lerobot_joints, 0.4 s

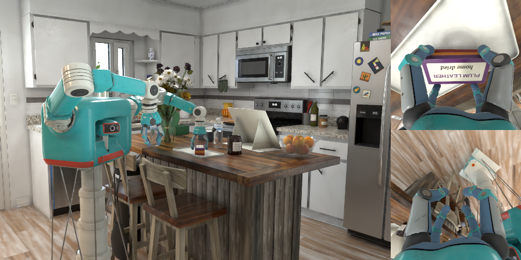R joints 108 62 -89 113 -63 71 83, 401 -141 1121, 0 19 -98, -97 24 4, 40, tips 0 -27 123, 26 0 123, 0 27 123, -26 0 123. L joints 58 103 -76 95 -76 69 -24, 363 591 978, 1 -1 -100, 89 -46 1, 102, tips 0 58 123, 57 0 123, 0 -58 123, -57 0 123. Torso joints 490. Base. Camera 1014 -1415 1340, -32 94 -12, 95 32 0
{"right_j1.pos": 108.2, "right_j2.pos": 61.8, "right_j3.pos": -88.6, "right_j4.pos": 112.6, "right_j5.pos": -63.2, "right_j6.pos": 71.1, "right_j7.pos": 82.6, "right_grip.pos": 32, "right_thumb_x.pos": 0.0, "right_thumb_y.pos": -26.7, "right_thumb_z.pos": 123.1, "right_index_x.pos": 26.4, "right_index_y.pos": 0.0, "right_index_z.pos": 123.3, "right_middle_x.pos": 0.0, "right_middle_y.pos": 26.6, "right_middle_z.pos": 123.2, "right_ring_x.pos": -26.3, "right_ring_y.pos": 0.0, "right_ring_z.pos": 123.1, "left_j1.pos": 57.5, "left_j2.pos": 103.2, "left_j3.pos": -75.9, "left_j4.pos": 95.2, "left_j5.pos": -75.6, "left_j6.pos": 68.7, "left_j7.pos": -24.0, "left_grip.pos": 81, "left_thumb_x.pos": 0.0, "left_thumb_y.pos": 58.0, "left_thumb_z.pos": 123.1, "left_index_x.pos": 57.2, "left_index_y.pos": 0.0, "left_index_z.pos": 123.2, "left_middle_x.pos": 0.0, "left_middle_y.pos": -57.6, "left_middle_z.pos": 123.4, "left_ring_x.pos": -57.2, "left_ring_y.pos": 0.0, "left_ring_z.pos": 123.3, "t1.pos": 490.0, "forward.pos": 0.0, "left.pos": 0.0, "turn_left.pos": 0.0}

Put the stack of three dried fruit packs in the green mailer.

{"right_j1.pos": 108.2, "right_j2.pos": 61.7, "right_j3.pos": -88.6, "right_j4.pos": 112.6, "right_j5.pos": -63.1, "right_j6.pos": 71.1, "right_j7.pos": 82.6, "right_grip.pos": 32, "right_thumb_x.pos": 0.0, "right_thumb_y.pos": -27.1, "right_thumb_z.pos": 122.5, "right_index_x.pos": 26.7, "right_index_y.pos": 0.0, "right_index_z.pos": 123.4, "right_middle_x.pos": 0.0, "right_middle_y.pos": 26.9, "right_middle_z.pos": 123.3, "right_ring_x.pos": -27.0, "right_ring_y.pos": 0.0, "right_ring_z.pos": 123.0, "left_j1.pos": 56.3, "left_j2.pos": 102.1, "left_j3.pos": -76.5, "left_j4.pos": 94.8, "left_j5.pos": -76.2, "left_j6.pos": 66.8, "left_j7.pos": -23.8, "left_grip.pos": 80, "left_thumb_x.pos": 0.0, "left_thumb_y.pos": 56.9, "left_thumb_z.pos": 123.2, "left_index_x.pos": 56.8, "left_index_y.pos": 0.0, "left_index_z.pos": 123.3, "left_middle_x.pos": 0.0, "left_middle_y.pos": -57.1, "left_middle_z.pos": 123.4, "left_ring_x.pos": -57.2, "left_ring_y.pos": 0.0, "left_ring_z.pos": 123.3, "t1.pos": 490.0, "forward.pos": 0.0, "left.pos": 0.0, "turn_left.pos": 0.0}
